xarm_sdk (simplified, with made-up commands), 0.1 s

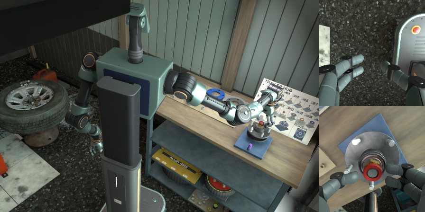R 453 -653 1002, 0 0 -100, -70 -71 0, 42, tips 0 -30 129, 12 29 130, -12 29 130. L 104 330 594, -2 12 -99, -8 -99 -12, 30, tips 0 24 145, 12 -23 147, -12 -23 147. Base. Camera -902 -478 2028, 74 27 -62, 38 -92 6
right.set_servo_cartesian([453.3, -652.7, 1002.1, -179.9, 0.3, -44.4])
right.set_gripper_position(282)
right.move_thumb(0.0, -30.1, 129.2)
right.move_index(11.5, 28.9, 130.3)
right.move_middle(-11.5, 28.8, 130.4)
left.set_servo_cartesian([104.4, 329.7, 593.9, -173.1, 1.6, -4.6])
left.set_gripper_position(199)
left.move_thumb(0.0, 24.0, 145.4)
left.move_index(11.5, -22.7, 146.7)
left.move_middle(-11.5, -22.7, 146.7)
base.move(0.0, 0.0, 0.0)

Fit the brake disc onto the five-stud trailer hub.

right.set_servo_cartesian([453.2, -653.6, 1012.2, -179.9, 0.2, -44.4])
right.set_gripper_position(281)
right.move_thumb(0.0, -30.0, 129.2)
right.move_index(11.5, 29.0, 130.2)
right.move_middle(-11.5, 28.9, 130.3)
left.set_servo_cartesian([104.6, 329.6, 593.9, -173.0, 1.6, -4.6])
left.set_gripper_position(200)
left.move_thumb(0.0, 24.3, 145.5)
left.move_index(11.5, -23.0, 146.8)
left.move_middle(-11.5, -23.0, 146.8)
base.move(0.0, 0.1, 0.0)
